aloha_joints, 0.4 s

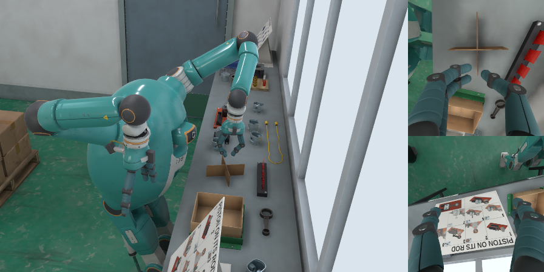R joints 80 142 -52 108 126 -105 -92, 204 -526 337, 0 0 -100, 0 100 0, 126, tips 0 -75 146, 12 74 147, -12 74 147. L joints 134 55 -107 129 -66 60 108, 316 78 136, -5 -1 -100, 93 35 -6, 16, tips 0 18 145, 12 -16 146, -12 -16 146. Torso joints 462. Base. Camera 575 -1295 982, -23 84 -49, 96 29 5
[2.332, 0.954, -1.875, 2.245, -1.147, 1.041, 1.883, 0.13, 0.000, 0.018, 0.145, 0.012, -0.016, 0.146, -0.012, -0.016, 0.146, 1.399, 2.479, -0.910, 1.884, 2.191, -1.825, -1.612, 1.00, 0.000, -0.075, 0.146, 0.012, 0.074, 0.147, -0.012, 0.074, 0.147, 0.462, 0.000, 0.000, 0.000]

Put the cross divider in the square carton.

[2.304, 0.933, -1.900, 2.254, -1.198, 1.005, 1.928, 0.13, 0.000, 0.017, 0.145, 0.012, -0.016, 0.146, -0.012, -0.016, 0.146, 1.398, 2.478, -0.909, 1.883, 2.190, -1.825, -1.611, 1.00, 0.000, -0.075, 0.146, 0.012, 0.074, 0.147, -0.012, 0.074, 0.147, 0.462, 0.000, 0.000, 0.000]
